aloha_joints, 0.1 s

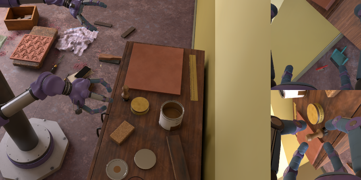R joints -15 19 128 23 -68 -99, 573 -320 928, 82 -5 -57, -37 73 -58, 62, tips 0 -41 179, 41 0 179, 0 41 179, -41 0 179. L joints -11 36 103 91 -33 44, 634 317 903, 82 -47 -32, -51 -86 -6, 195, tips 0 110 179, 110 0 179, 0 -110 179, -110 0 179. Camera 521 -1077 1960, 15 59 -79, 97 -23 1
[-0.184, 0.625, 1.803, 1.583, -0.581, 0.775, 1.00, 0.000, 0.110, 0.179, 0.110, 0.000, 0.179, 0.000, -0.110, 0.179, -0.110, 0.000, 0.179, -0.265, 0.331, 2.236, 0.404, -1.187, -1.733, 0.32, 0.000, -0.041, 0.179, 0.041, 0.000, 0.179, 0.000, 0.041, 0.179, -0.041, 0.000, 0.179]

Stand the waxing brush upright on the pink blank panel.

[-0.184, 0.624, 1.802, 1.583, -0.581, 0.774, 1.00, 0.000, 0.110, 0.179, 0.110, 0.000, 0.179, 0.000, -0.110, 0.179, -0.110, 0.000, 0.179, -0.255, 0.312, 2.230, 0.407, -1.189, -1.758, 0.31, 0.000, -0.039, 0.179, 0.039, 0.000, 0.179, 0.000, 0.038, 0.179, -0.038, 0.000, 0.179]
